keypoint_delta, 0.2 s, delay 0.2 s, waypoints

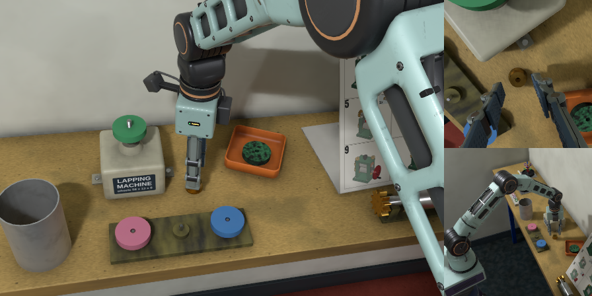R 2 641 586, 0 100 1, 13 -1 99, 46. Base. Camera 697, 5 71 71, 100 -8 0

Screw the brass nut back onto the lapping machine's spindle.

R501521499 B500500500
